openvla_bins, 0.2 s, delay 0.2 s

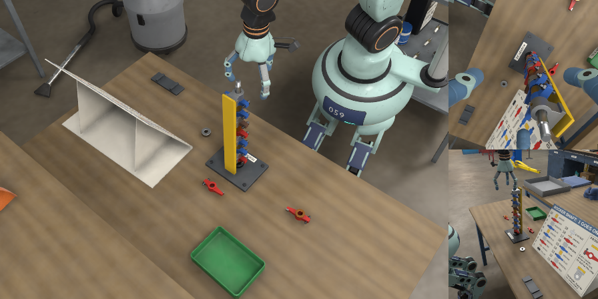R 76 -178 1144, 3 60 80, -64 63 -45, 98, tips 0 -56 147, 50 29 147, -49 28 147. Base. Camera 1171, -2 -59 -80

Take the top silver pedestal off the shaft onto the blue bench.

121 131 127 128 128 128 176 128 128 128 128 128 128 128 128 128 128 128 128
